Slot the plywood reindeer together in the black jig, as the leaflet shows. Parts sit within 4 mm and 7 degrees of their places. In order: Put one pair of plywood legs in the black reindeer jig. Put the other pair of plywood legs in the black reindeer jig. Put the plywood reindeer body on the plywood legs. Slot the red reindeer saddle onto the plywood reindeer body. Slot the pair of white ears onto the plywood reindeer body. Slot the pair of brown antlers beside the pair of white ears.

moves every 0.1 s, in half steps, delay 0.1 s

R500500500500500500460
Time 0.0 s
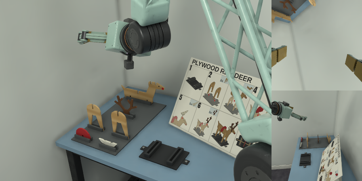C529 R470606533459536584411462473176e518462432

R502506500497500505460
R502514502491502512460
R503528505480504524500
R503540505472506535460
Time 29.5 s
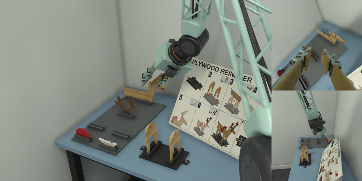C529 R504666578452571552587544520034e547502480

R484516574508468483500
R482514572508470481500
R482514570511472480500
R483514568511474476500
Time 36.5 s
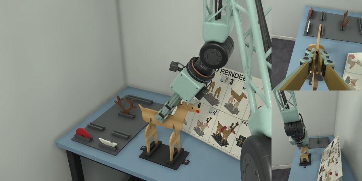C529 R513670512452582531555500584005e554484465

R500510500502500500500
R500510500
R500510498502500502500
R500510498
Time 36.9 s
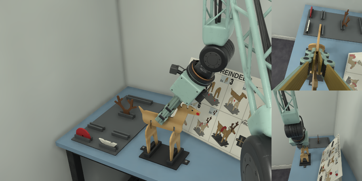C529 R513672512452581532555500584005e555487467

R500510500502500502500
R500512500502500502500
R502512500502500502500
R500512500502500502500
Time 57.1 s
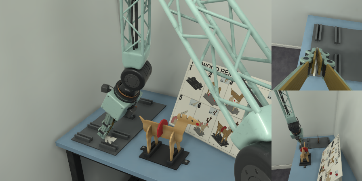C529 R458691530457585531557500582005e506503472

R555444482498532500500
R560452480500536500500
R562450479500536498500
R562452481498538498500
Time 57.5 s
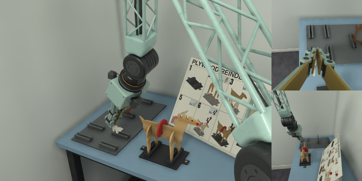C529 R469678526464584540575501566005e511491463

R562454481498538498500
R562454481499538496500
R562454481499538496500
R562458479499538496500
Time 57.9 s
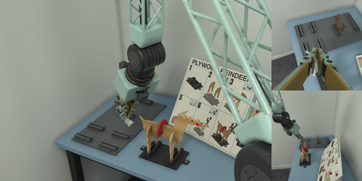C529 R481668522474585547589501546005e513482456

R562460479499538496500
R562462481500538498500
R564464481500540498500
R564468481499540496500
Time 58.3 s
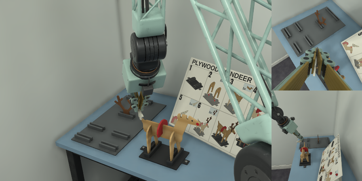C529 R496658517489585552598502517005e516471444

R562470481499538496500
R564472479499538496500
R564474479501540496500
R564476479499540496500
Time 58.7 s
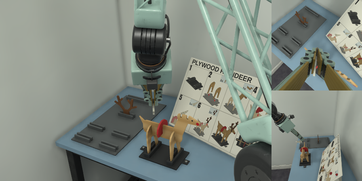C529 R508652513502585552600502493005e518467438

R562476479499538496500
R564476479498538498500
R562478479498538498500
R560490480499536496500
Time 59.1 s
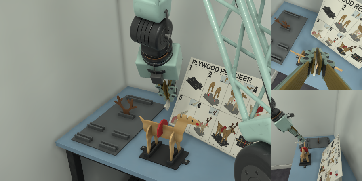C529 R523645508518585549593502463005e522461431

R551506485499532496500
R530524492499520496500
R511534496
R500526500500502498500
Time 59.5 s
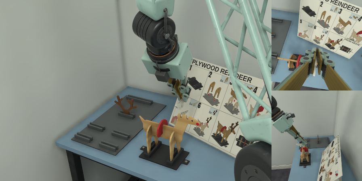C529 R532647505528585544584500446005e521464435

hold
hold
hold
hold
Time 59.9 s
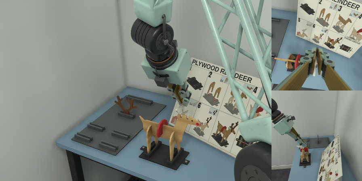C529 R531649505528585544584500446005e520464436

hold
R500504500
R500508498
R500510498502502498500
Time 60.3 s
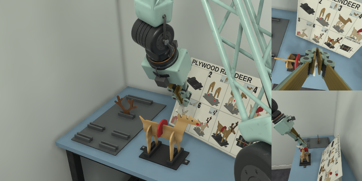C529 R531650505528585544584500446005e520465436

R500510500
R498510500
R500510500
R500508502
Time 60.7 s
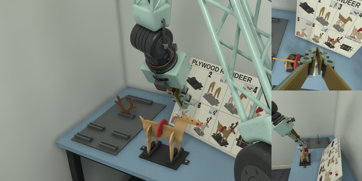C529 R531652505529584545584500445005e518467439

R500510502
R498512502
R498512502
R500512500
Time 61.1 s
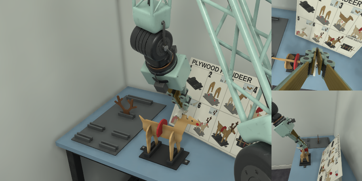C529 R531654505529585544584500445005e517468440

R500510500
R500510500
R502510500500500502500
R502512500
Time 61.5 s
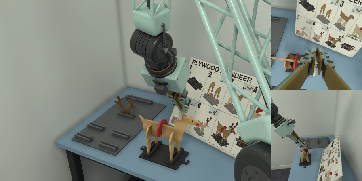C529 R531656505529585544584500445005e517470442

R502512500
R502512500
R502510498
R502508500500500502500
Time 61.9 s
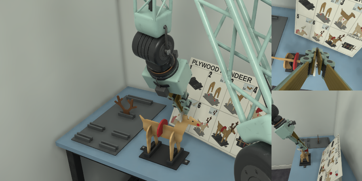C529 R532658505529585544584500445005e517471443

R500506500
hold
hold
R498502502498500498500
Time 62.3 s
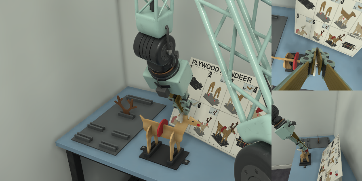C529 R532658505528585544584501445005e517471444

R497498503
R498498502498500498500
R500500500500500498514
hold
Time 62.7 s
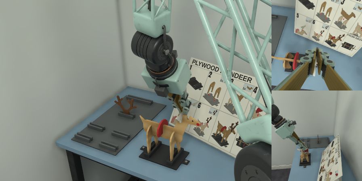C529 R531658505529585543584499445006e516471443

R500500500500500500500
hold
hold
hold
R500480500500500500508
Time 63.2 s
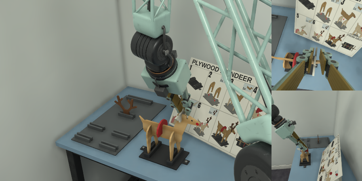C529 R531658505529585543584499445020e516471443

R499460506
R490460528502490500500
R479476557502478498500
R472500580505468497500
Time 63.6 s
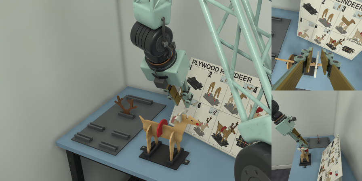C529 R529651511526585546588499452028e520467439

R468516589507464497500
R465526595508462500500
R465526593508462500506
R462526590508460502500
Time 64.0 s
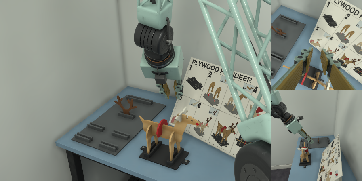C529 R522655531515582555597498477028e521474449

R455526590508460502500
R452526586509460504500
R447530582509460504500
R445532580509460504500
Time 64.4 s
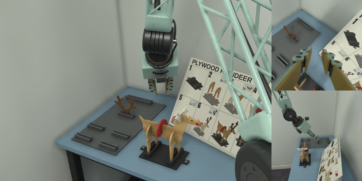C529 R512661550499580560600498505034e524483460

R440532575509460504500
R435534572509460506500
R431534569509460506500
R426536566509460506500
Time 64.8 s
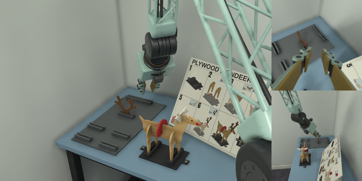C529 R498669566481577560594498533034e525494471

R425536563507460508500
R425538563507460508500
R429536560507462508500
R441530546507470508500
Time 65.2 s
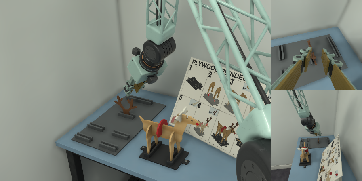C529 R482676580463575555582499557034e526508481

R458520532505478507500
R479508514
hold
hold
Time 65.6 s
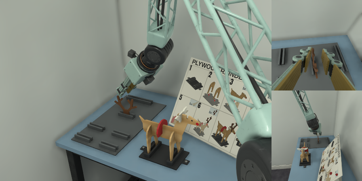C529 R477679584456573552576500565034e526514485

R500500500
R498502502500498500500
R495508503500492500500
R495516503500486500500
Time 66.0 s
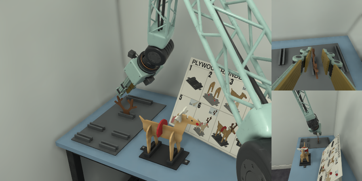C529 R476679584454572551574499567034e527515485

R493526505500478502500
R489534506502472502500
R488548510500470502500
R483554511500474502500
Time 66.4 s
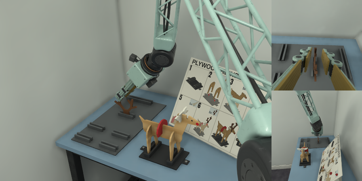C529 R474687586445572542560500580034e530524491

R486550509500484502500
R488542508502494502488
R493526505
R498514502
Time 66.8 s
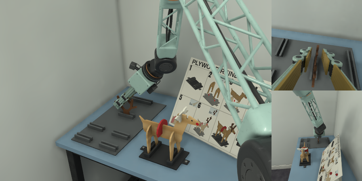C529 R471696587442572537554500584031e531534496

R500502500
hold
R500502500
R500500500500500500478
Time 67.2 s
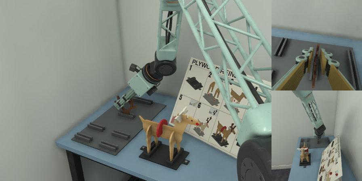C529 R471697587442572538555500584022e531534496

R500500500
hold
hold
hold
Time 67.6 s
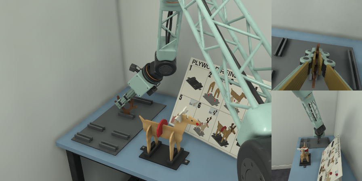C529 R471697587442572538554500584005e531534496

hold
R500478500
R500456498
R509432488498506502500
R520426476493514505500
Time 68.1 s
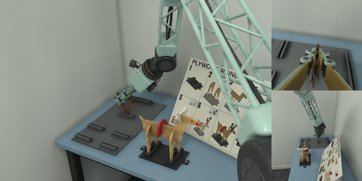C529 R472688586442571539556500583005e531527493

R531432460492524510500
R540450447491530512500
R544460442491532512500
R544458440490532510500
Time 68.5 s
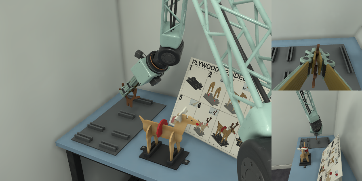C529 R481675576446569548572510568005e534511485

R546458439490534508500
R547456437492536507500
R549456435493536505500
R549456435493536503500
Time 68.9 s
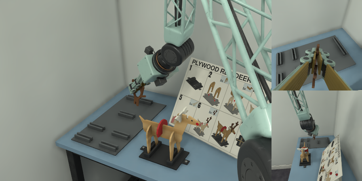C529 R491666562455568558587518546005e535497475

R552458434494538499500
R552458432495538497500
R555460428495538495500
R557462429497538493500
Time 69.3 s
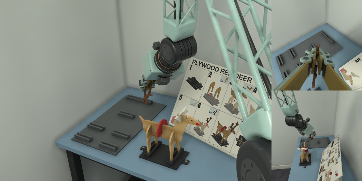C529 R503656547472570566596519520005e532483462

R557464429498540491500
R559464427498540489500
R560468425497540487500
R560470425497540487500
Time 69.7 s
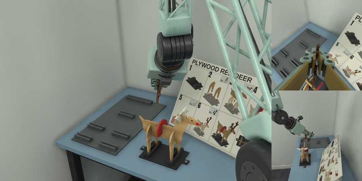C529 R516648531494571570599515493005e527472449

R558472425497540485500
R560472425497540485500
R559474427495540485500
R557478427495540487500
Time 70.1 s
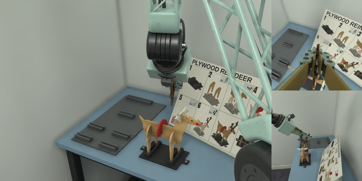C529 R529641515518572567594507467005e521465437

R552488432495540487500
R546502442496534489500
R526522467497522493500
R511534488499510496500
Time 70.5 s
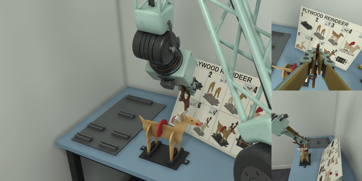C529 R538641503536571560585501447005e516465434

R500528500
hold
R498500498
hold
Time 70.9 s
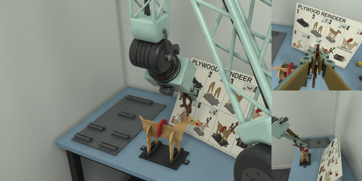C529 R538645503538571559584500446005e513468438

hold
R500504502
R500510502498500502500
R500512502
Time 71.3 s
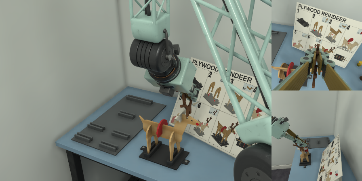C529 R538645503538571559584500446005e513468438

R498510502
R498508502
R498508502
R498510502
